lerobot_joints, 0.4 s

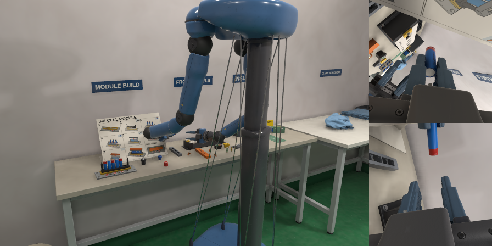R joints -36 -24 81 -132 -36 61, 405 -102 119, 98 17 -11, 14 -15 98, 32. L joints -2 10 61 78 -76 18, 489 -10 138, 12 -95 -27, 60 -15 79, 17. Torso joints 831. Base. Camera -651 1222 645, 62 -75 -25, -77 -63 -1
{"right_j1.pos": -35.7, "right_j2.pos": -24.2, "right_j3.pos": 81.1, "right_j4.pos": -132.4, "right_j5.pos": -36.1, "right_j6.pos": 61.5, "right_grip.pos": 34, "left_j1.pos": -1.9, "left_j2.pos": 9.5, "left_j3.pos": 60.5, "left_j4.pos": 77.8, "left_j5.pos": -76.4, "left_j6.pos": 17.8, "left_grip.pos": 18, "t1.pos": 830.7, "forward.pos": 0.0, "left.pos": 0.0, "turn_left.pos": 0.0}

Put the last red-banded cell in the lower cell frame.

{"right_j1.pos": -36.4, "right_j2.pos": -25.8, "right_j3.pos": 82.2, "right_j4.pos": -132.2, "right_j5.pos": -34.1, "right_j6.pos": 63.3, "right_grip.pos": 34, "left_j1.pos": 8.5, "left_j2.pos": 5.8, "left_j3.pos": 81.7, "left_j4.pos": 50.4, "left_j5.pos": -86.1, "left_j6.pos": 39.8, "left_grip.pos": 14, "t1.pos": 830.7, "forward.pos": 0.0, "left.pos": -0.1, "turn_left.pos": 0.0}
